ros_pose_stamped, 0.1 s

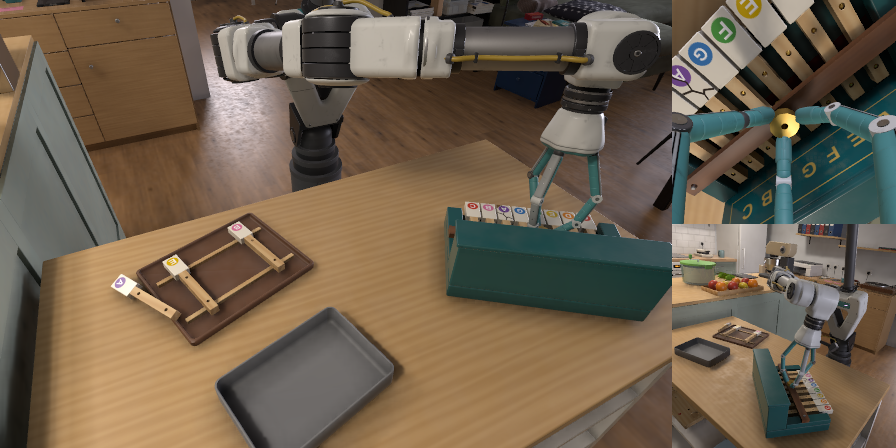R 689 158 75, 16 -11 -98, 96 -22 18, 22, tips 0 -16 198, 14 10 199, -16 9 200. Base. Camera 1036 -367 536, -70 29 -65, 39 92 0
pose: {position: {x: 0.6886, y: 0.1575, z: 0.0748}, orientation: {x: 0.781, y: 0.617, z: 0.029, w: 0.091}}
gripper: {position: 0.0217}
thumb: {thumb_x: 0.0000, thumb_y: -0.0163, thumb_z: 0.1981}
index: {index_x: 0.0137, index_y: 0.0100, index_z: 0.1986}
middle: {middle_x: -0.0162, middle_y: 0.0090, middle_z: 0.1997}
base: {forward: 0.0000, left: 0.0000, turn_left: 0.000}

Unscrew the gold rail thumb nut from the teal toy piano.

pose: {position: {x: 0.6881, y: 0.1568, z: 0.0749}, orientation: {x: 0.529, y: 0.843, z: -0.004, w: 0.093}}
gripper: {position: 0.0070}
thumb: {thumb_x: 0.0000, thumb_y: -0.0123, thumb_z: 0.1971}
index: {index_x: 0.0047, index_y: 0.0030, index_z: 0.1956}
middle: {middle_x: -0.0042, middle_y: 0.0040, middle_z: 0.1957}
base: {forward: 0.0000, left: -0.0001, turn_left: 0.000}
